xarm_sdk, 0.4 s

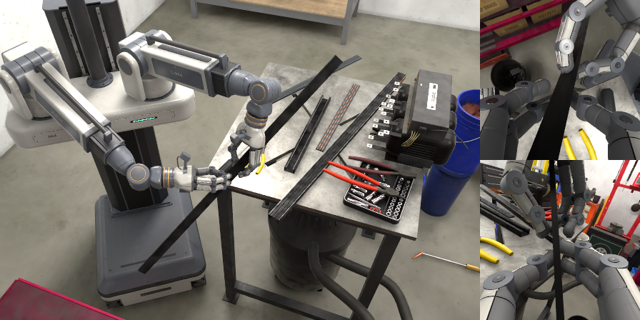R 452 323 93, 19 98 -11, 94 -15 30, 0, tips 0 -11 145, 12 6 146, -12 6 146. L 443 367 114, 19 -35 -92, -87 -48 0, 11, tips 0 14 144, 12 -18 147, -12 -8 144. Camera 1232 178 1010, -67 16 -73, 25 97 -2
right.set_servo_cartesian([452.1, 323.2, 93.4, 110.0, -71.1, 150.1])
right.set_gripper_position(0)
right.move_thumb(0.0, -10.9, 144.6)
right.move_index(11.5, 5.5, 146.0)
right.move_middle(-11.5, 5.8, 145.6)
left.set_servo_cartesian([443.2, 366.8, 113.6, 179.8, -23.2, -60.9])
left.set_gripper_position(71)
left.move_thumb(0.0, 14.5, 144.2)
left.move_index(11.5, -18.4, 146.7)
left.move_middle(-11.5, -8.1, 143.7)

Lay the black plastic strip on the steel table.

right.set_servo_cartesian([451.9, 323.3, 93.9, 109.8, -71.1, 150.3])
right.move_thumb(0.0, 11.9, 131.6)
right.move_index(11.5, -12.9, 136.5)
right.move_middle(-11.5, -10.5, 137.3)
left.set_servo_cartesian([443.1, 366.8, 113.8, 179.7, -23.2, -60.9])
left.set_gripper_position(234)
left.move_thumb(0.0, 26.5, 145.2)
left.move_index(11.5, -26.9, 146.1)
left.move_middle(-11.5, -25.1, 146.7)
